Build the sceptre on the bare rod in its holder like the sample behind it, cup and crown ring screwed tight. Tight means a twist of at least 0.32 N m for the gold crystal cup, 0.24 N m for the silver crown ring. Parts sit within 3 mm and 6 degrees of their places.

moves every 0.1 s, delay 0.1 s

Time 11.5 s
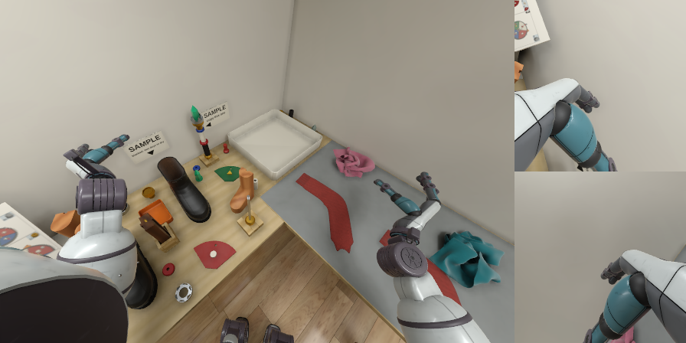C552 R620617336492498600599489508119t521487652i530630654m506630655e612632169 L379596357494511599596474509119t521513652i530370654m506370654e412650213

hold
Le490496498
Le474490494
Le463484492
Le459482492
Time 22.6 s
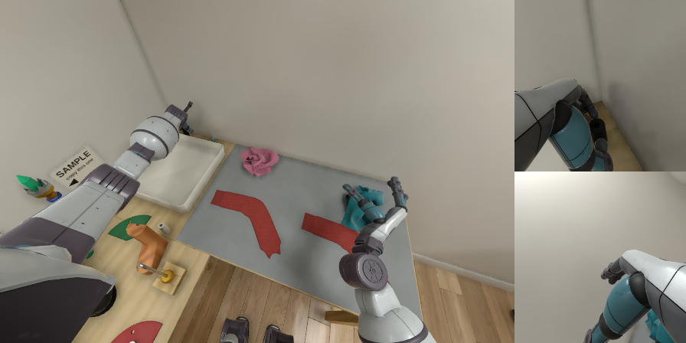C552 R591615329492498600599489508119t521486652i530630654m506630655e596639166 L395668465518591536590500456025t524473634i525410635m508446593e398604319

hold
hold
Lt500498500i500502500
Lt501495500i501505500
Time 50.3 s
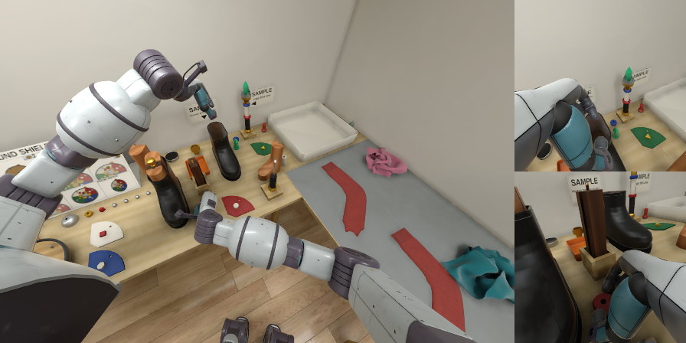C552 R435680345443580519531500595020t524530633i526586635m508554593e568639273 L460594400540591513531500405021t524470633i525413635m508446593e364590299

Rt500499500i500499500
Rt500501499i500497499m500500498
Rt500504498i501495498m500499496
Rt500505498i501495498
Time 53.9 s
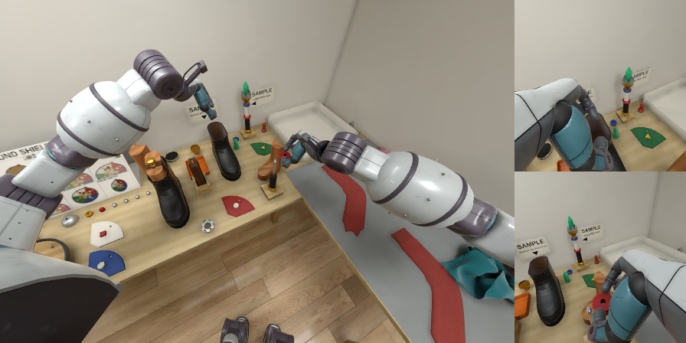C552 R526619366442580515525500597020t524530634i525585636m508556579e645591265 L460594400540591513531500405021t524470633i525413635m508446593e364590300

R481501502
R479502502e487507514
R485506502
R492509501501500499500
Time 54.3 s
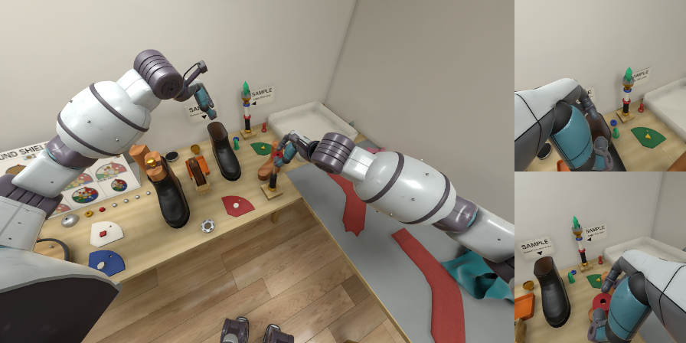C552 R518620367442580515525499597020t524530634i525585636m508556579e640594269 L461594400540591513531500405021t524470633i525413635m508446593e364590300

hold
hold
hold
hold
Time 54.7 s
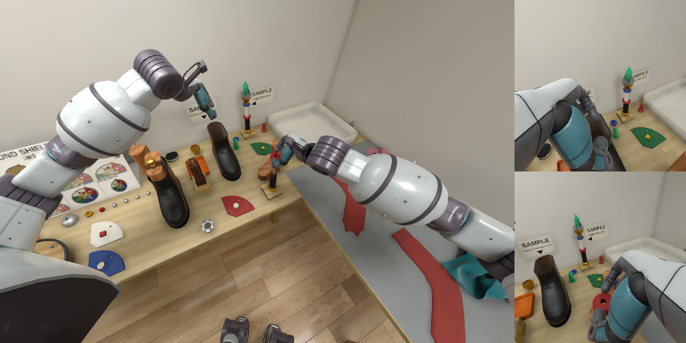C552 R517622367443581516525498597020t524530634i525585636m508556579e639595270 L460594400540591513531500405021t524470633i525413635m508446593e364590300

R500501500
R500503500
R500505500
R500505500
R500505500
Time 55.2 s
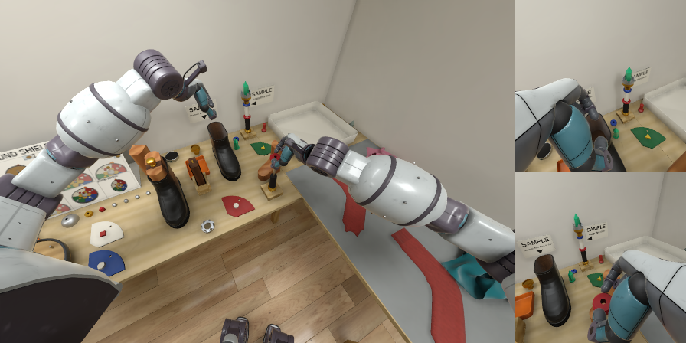C552 R517623367443581516525498597020t524530634i525585636m508556579e639596269 L460594400540591513531500405021t524470633i525413635m508446593e364590299

R500505500
R500505500
R500505500
R500505500
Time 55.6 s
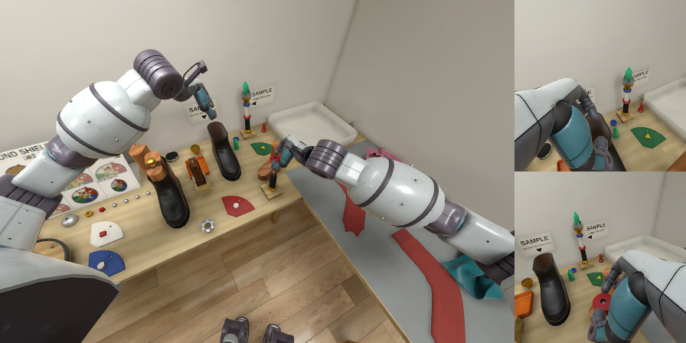C552 R517625367443581516525498597020t524530634i525585636m508556579e638597269 L460594400540591513531500405021t524470633i525413635m508446593e364590299

R500505500
R500505500
R500504500
hold
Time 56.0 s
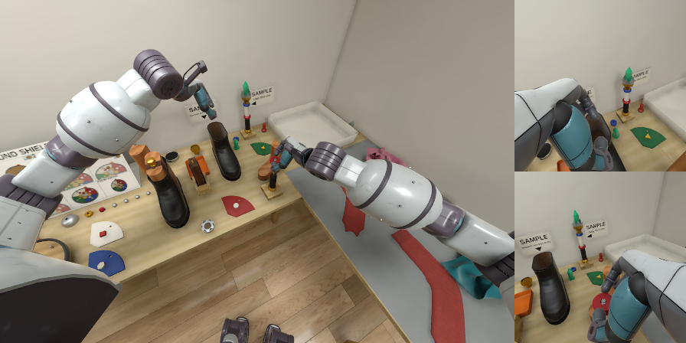C552 R517627367443581516525498597020t524530634i525585636m508556579e638598268 L460594400540591513531500405021t524470633i525413635m508446593e364590299

hold
R500509500
R500519500
R500531500e497510493
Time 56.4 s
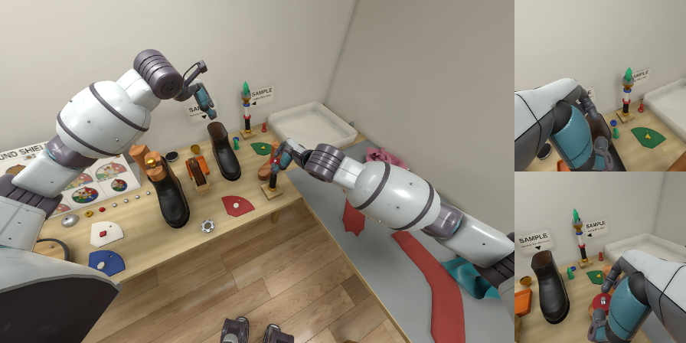C552 R517630367443581516525498597020t524530634i525585636m508556579e638599268 L460594400540591513531500405021t524470633i525413635m508446593e364590300

R500535500e496511492
R500536500e495513492
R500531500
R500523500
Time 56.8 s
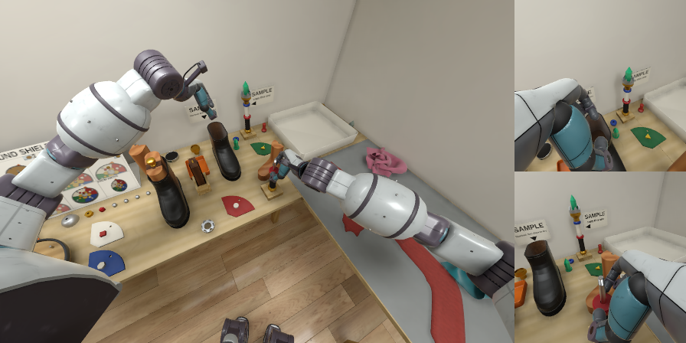C552 R517644367443581516524498597020t524530634i525585636m508556579e636603264 L460594400540591513531500405021t524470633i525413635m508446593e364590299

R500514500
hold
R500502500
hold
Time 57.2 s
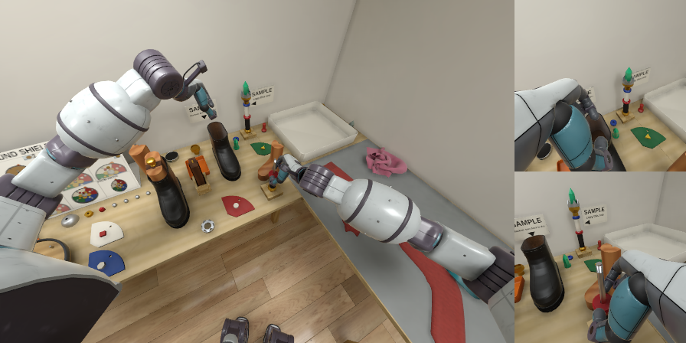C552 R517649367443581516525498597020t524530634i525585636m508556579e635606263 L460594400540591513531500405021t524470633i525413635m508446593e364590300

R500501500
Rt499505498i501494497
Rt500502499i501498499
Rt500499500i500501500
hold
Rt500498500i499501500
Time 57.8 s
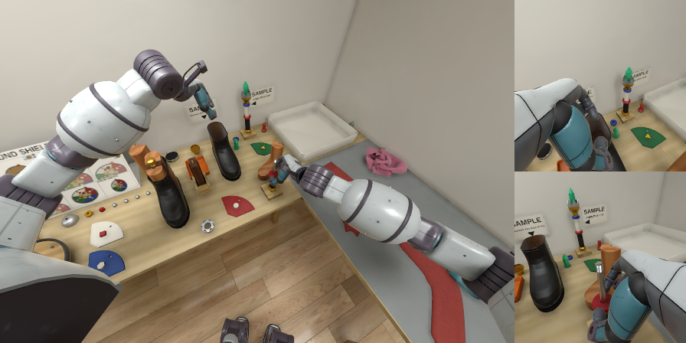C552 R517649367443581516525498597021t524530634i526585636m508556579e635607263 L460594400540591513531500405021t524470633i525413635m508446593e364590299

Rt500498500i500502500
Rt500497500i499504500m500500501
Rt499494502i499507500m500499507
Rt500496500m500500507
Rm500500507
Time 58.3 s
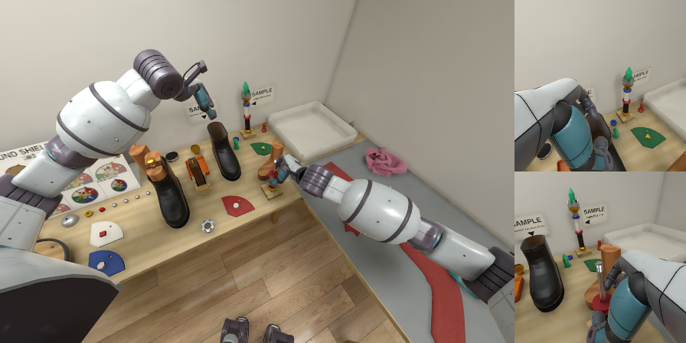C552 R517649367443581516525498597029t524524635i524591636m508555583e635607263 L460594400540591513531500405021t524470633i525413635m508446593e364590299

R502499500m500500507
R510494498i500500499m500499506
R521490497500499500500
R535488502500495500500e527470491
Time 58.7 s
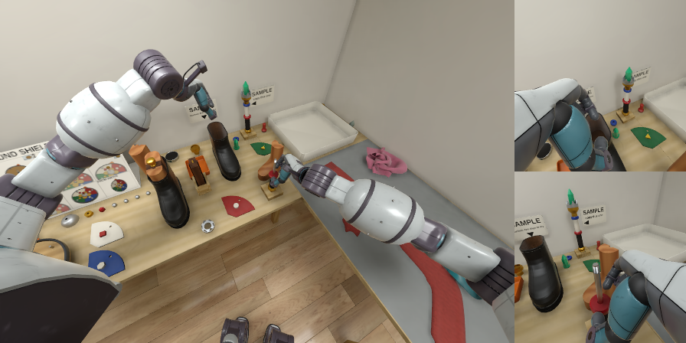C552 R520648366443581516525498597031t524523634i524593635m508554592e636606262 L461594400540591513531500405021t524470633i525413635m508446593e364590299

R546492510499490499500m500500501e532458494
R549500521499486498500e528453503
R543510529499483498500
R533513534500483498500
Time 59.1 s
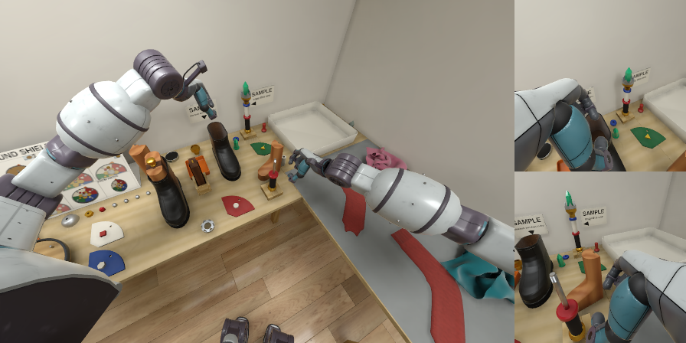C551 R537646371443582507510498599030t524523634i524593635m508554593e647592260 L460594400540591513531500405021t524470633i525413635m508446593e364590300

R525513534500484498500
R518513534500485498500
R513513536500485498500
R508513539500485497500
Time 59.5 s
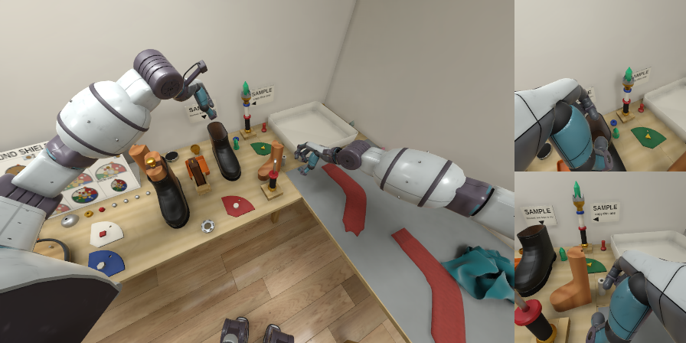C552 R547652384445584494487498599030t524523634i524593635m508554593e648578271 L460594400540591513531500405021t524470633i525413635m508446593e364590300

R502515543500483497500
R496517548500482497500
R491517549501483497500
R488516546501485497500
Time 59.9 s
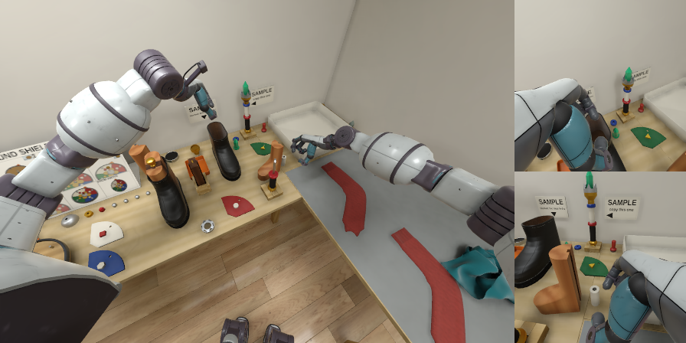C552 R547659402451585481463500593030t524523634i524593635m508554593e633583286 L460594400540591513531500405021t524470633i525413635m508446593e364590300

R489512535501490498500e452506536
R491508523
R497503511501499498500
R500502503
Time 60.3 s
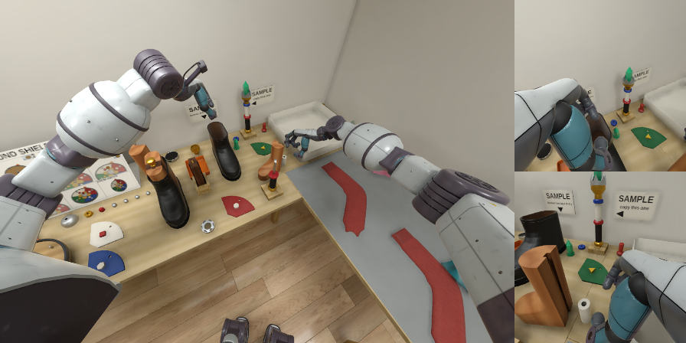C552 R544663415455586476452500588030t524523634i524593635m508554593e614587301 L461594399540591513531500405021t524470633i525413635m508446593e364590299

hold
hold
hold
hold
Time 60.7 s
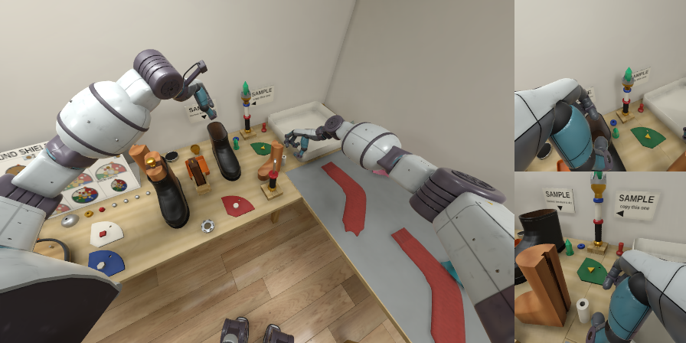C552 R544664415456587476452500588030t524523634i524593635m508554593e612587302 L460594400540591513531500405021t524470633i525413635m508446593e364590299

R494504497t500503499i501497500
R488509494t500505499i501495500
R482516490
R480519489t500501500i499500500
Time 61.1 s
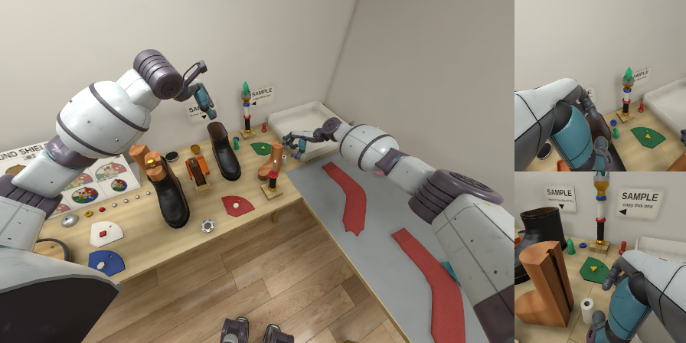C552 R540666413456587476452500588025t524527633i525589635m508554593e612588302 L460594400540591513531500405021t524470633i525413635m508446593e364590300

R483520491t500502500i500498500m500500498
R488520494i500499500m500501500
R495516497t500501500i500498500m500500499
R498512499i500500501m500500501
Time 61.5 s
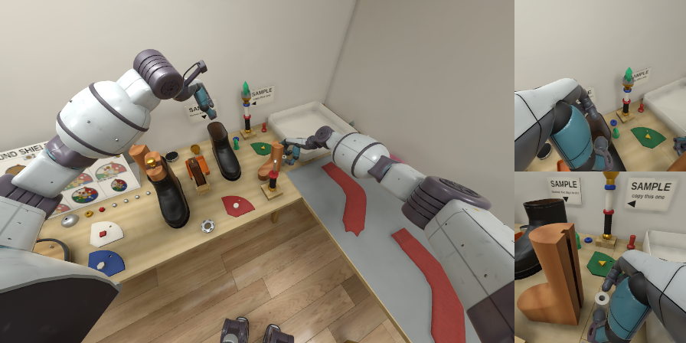C552 R534674410456587476452500588022t524529633i525587635m508555592e610593300 L460594400540591513531500405021t524470633i525413635m508446593e364590299

R500506500
hold
hold
hold
Rt500503500i501496499
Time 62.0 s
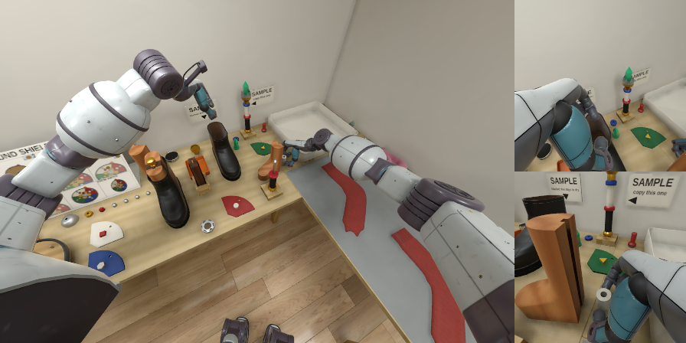C552 R534676410456587476452500588022t524529633i525588636m508555593e608595300 L460594400540591513531500405021t524470633i525413635m508446593e364590299

Rt500505500i501494499
hold
Ri500495500
Ri500496500
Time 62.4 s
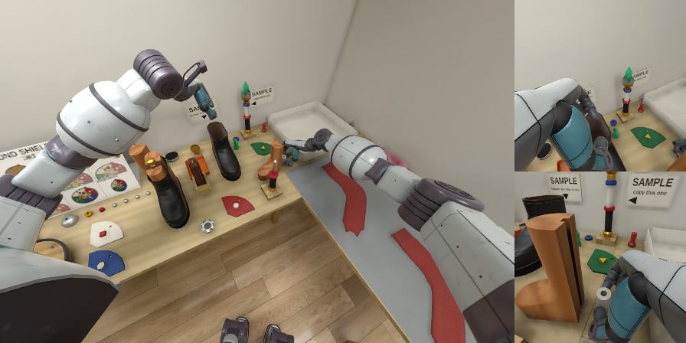C552 R534676410456587476452500588015t524533633i526582635m508555593e608595300 L460594400540591513531500405021t524470633i525413635m508446593e364590299

Rt500501500i501496500
Rt500503500i501496500
Rt500504500i500496500
Rt500500499i499500500
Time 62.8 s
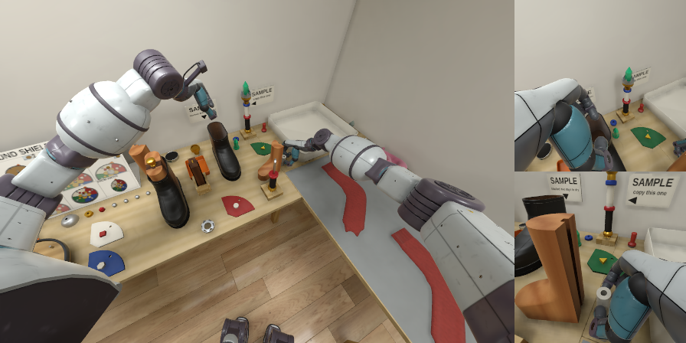C552 R534676410456587476452500588011t524535633i527577635m508555593e608595300 L460594400540591513531500405021t524470633i525413635m508446593e364590299

Rt500502499i500498499m500500498
Rt500505498i501495497m500499496
Rt500506498i501494497
R500495500t500507498i501493498m500500496
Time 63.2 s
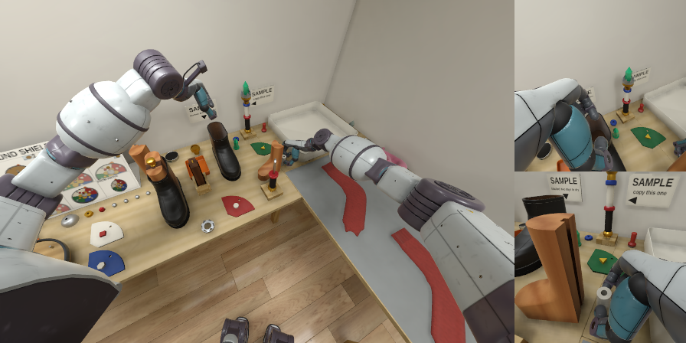C552 R534676410456587476452500588009t524536633i526576635m509554590e608595300 L460594400540591513531500405021t524470633i525413635m508446593e364590299

R500487499t501506498m500500496
R503475495500502500500m500500496e520484496
R508465488500505500500m500500496e535476489
R517460480500508500500e548471480
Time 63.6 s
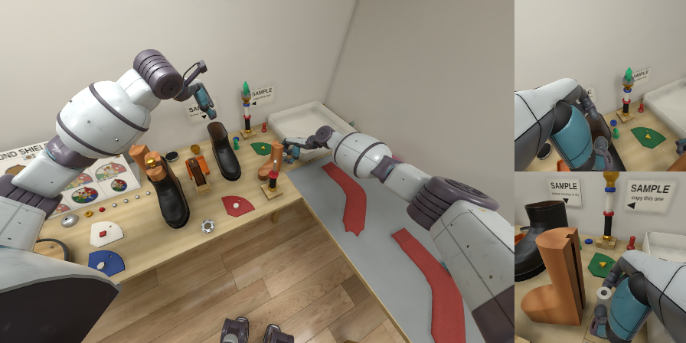C552 R535670408456587477454500589008t524537633i526576635m509554585e612592299 L461594400540591513531500405021t524470633i525413635m508446593e364590299

R523464470500510501500m500500496e553471471
R526468464500511501500e554471466
R527469463500512501500m500501497e550469463
R526470462499513501500
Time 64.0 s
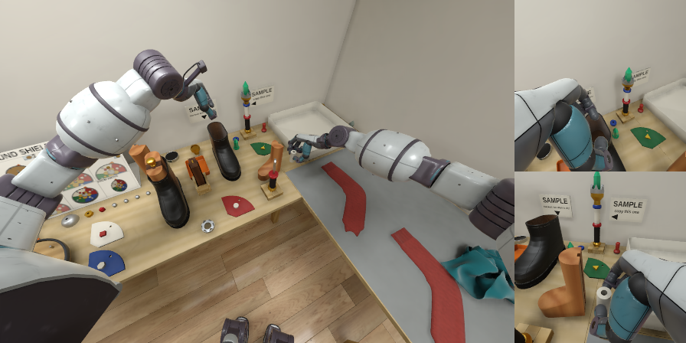C552 R544655397453587485467499595009t524537633i526576635m509554581e633579289 L460594400541591513530500405021t524470633i525413635m508446593e364590299

R523468462499514501500
R514466461499514500500
R503464462499514500500
R490461467499513500500
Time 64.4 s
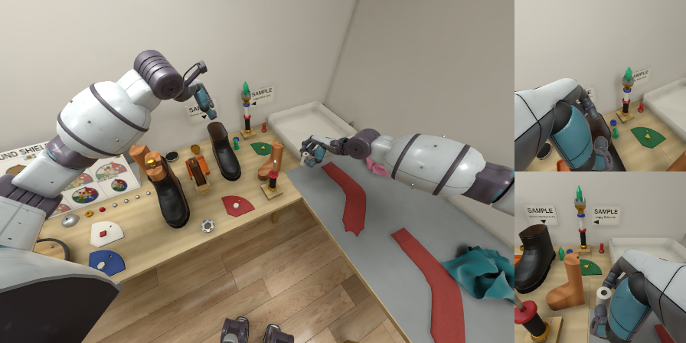C552 R552642382451587494487499599009t524537633i526576635m509555579e650567273 L460594400541591513530500405021t524470633i525413635m508446593e364590299

R477463473499513501500
R466465480499514500500
R459468487499514500500
R455470491500513500500
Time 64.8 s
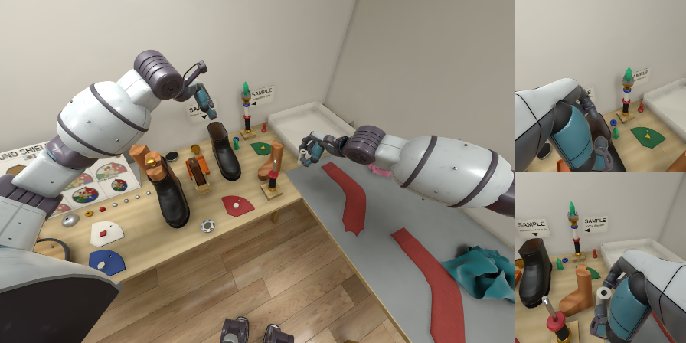C552 R542627371450587504507500600009t524537633i526576635m509555579e654567266 L460594400540591513531500405021t524470633i525413635m508446593e364590300

R453472492500511500500e479509530
R455475492499509500500e477507533
R459481493499507499500e476506532
R469493495499504499500e480508524
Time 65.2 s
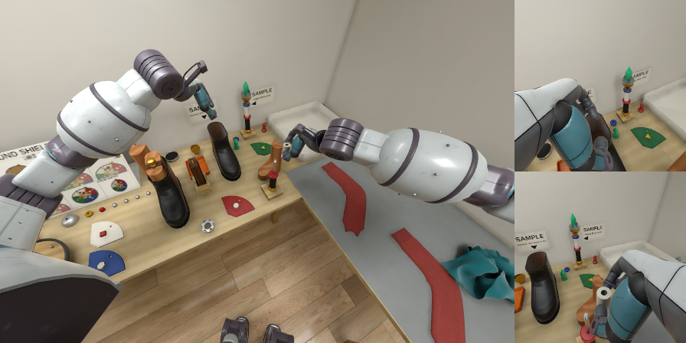C552 R524615368451586511522500597009t524537633i526576635m509555579e647571276 L461594400540591513531500405021t524470633i525413635m508446593e364590300

R482503498e488507513
R493509499500500500500e495507504
Re498504501
hold
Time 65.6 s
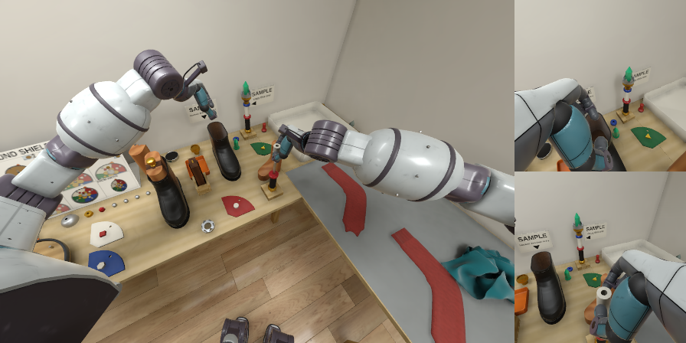C552 R518616367452587512524500597009t524537633i526576635m509555579e642574282 L460594399540591513531500405021t524470633i525413635m508446593e364590299

R500500500
hold
hold
hold
R500502501502500499500
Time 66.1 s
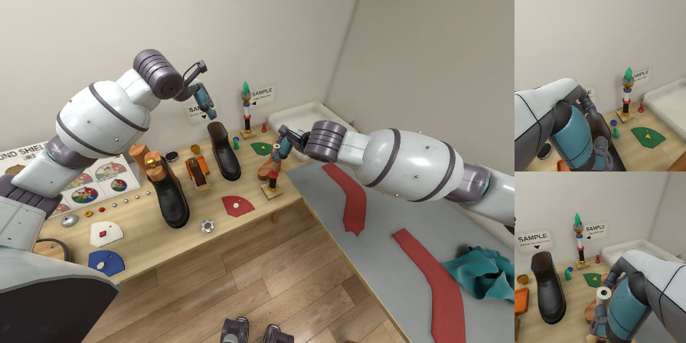C552 R518616367451587512524500597009t524537633i526576635m509555579e642574282 L460594399540591513531500405021t524470633i525413635m508446593e364590299

R500503501503500498500
R499505500
R499505500
R500506500
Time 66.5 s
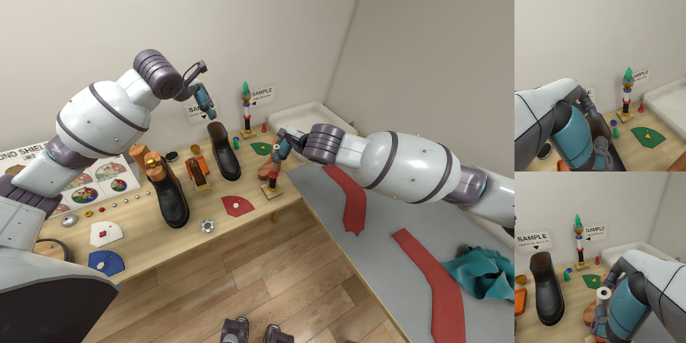C552 R517617367453587515524497597009t524537633i526576635m509555579e641575282 L460594399540591513531500405021t524470633i525413635m508446593e364590299

R501505500
R501505500
R500505500
R500506500
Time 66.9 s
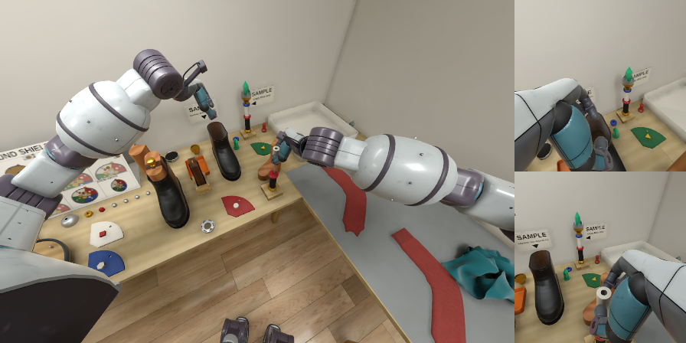C552 R518620367453587515524497597009t524537633i526576635m509555579e641576281 L460594399540591513531500405021t524470633i525413635m508446593e364590299

R500506500
R500505500t500506499i501493496m500501499
R500504500
R499503500
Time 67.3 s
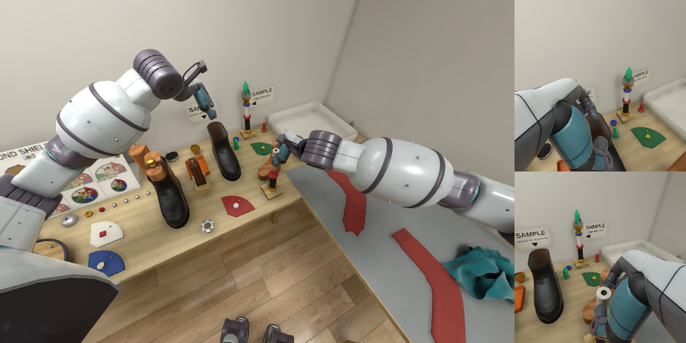C552 R518622367453587515524497597009t524537633i526576635m509556579e641578281 L460594399540591513531500405021t524470633i525413635m508446593e364590299

hold
hold
hold
R500507500e500500500
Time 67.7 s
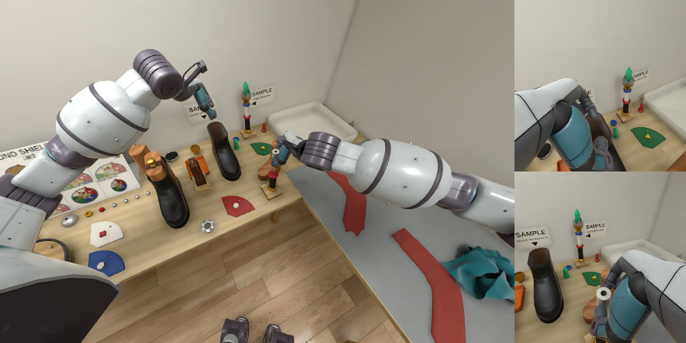C552 R517623367453587515524497597010t524536633i526576635m509556578e640578281 L460594399540591513531500405021t524470633i525413635m508446593e364590299

R500517500e499505498
R501527500e497512495
R501532500e496516494
R500531500e496515495
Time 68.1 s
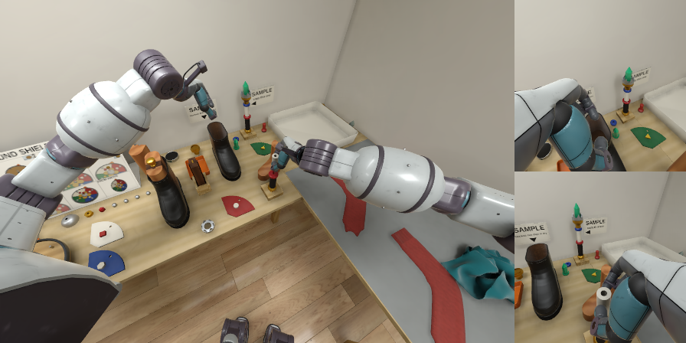C552 R518631367453587514524497597010t524536633i526576635m509556578e640581280 L460594400540591513531500405021t524470633i525413635m508446593e364590299

R500525500e496513496
R500516500e497509497
R500510500e498505498
R500505500
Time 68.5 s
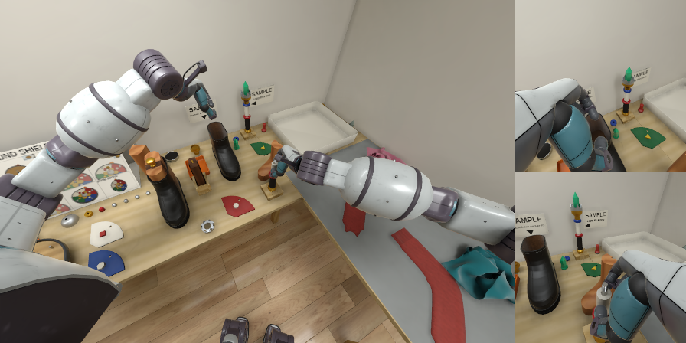C552 R517640367453587514524497597010t524536633i526576635m509556578e639586278 L460594400540591513531500405021t524470633i525413635m508446593e364590299

hold
hold
hold
hold
Le492486501
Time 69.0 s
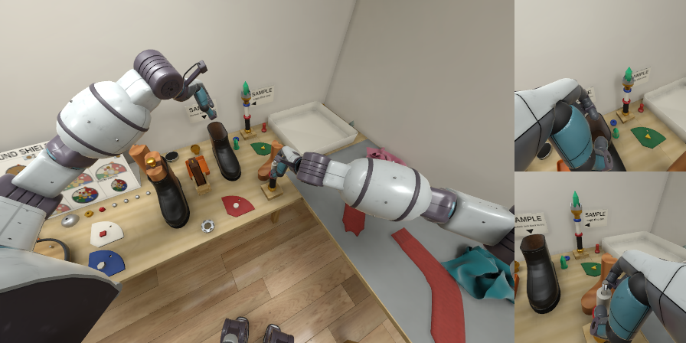C552 R518640367453587515524497597010t524536633i527576635m509556578e639586278 L460594400540591513531500405021t524470633i525413635m508446593e364590299

Le486475501
Le485469501
Le486471501
Le487472501
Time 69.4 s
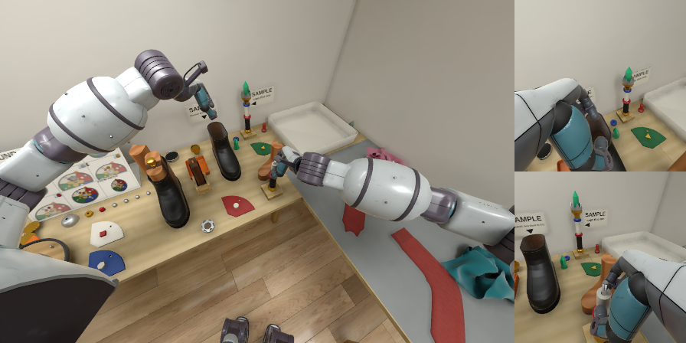C552 R518641368453587515524497597010t524536633i527576635m509556578e639586278 L461594400540591513531500405021t524470633i525413635m508446593e360582300

Le489474501
Le491474501
Rt502506498i501494497 Le492475501
Le493476501
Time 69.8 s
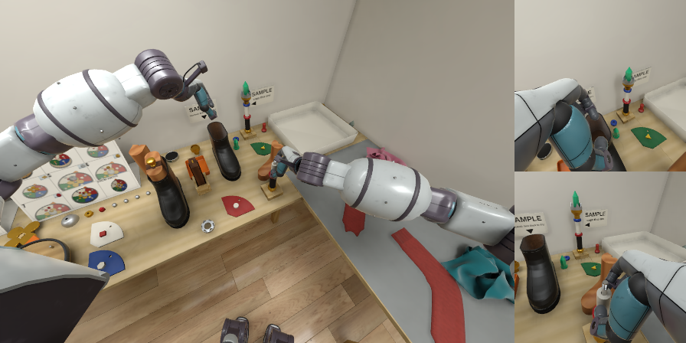C552 R518640367453587515524497597010t524536633i527576635m509556578e639586278 L461594400540591513531500405021t524470633i525413635m508446593e355571301

R500501500 Le493477501
Le494478501
Le495479501
Le496479501
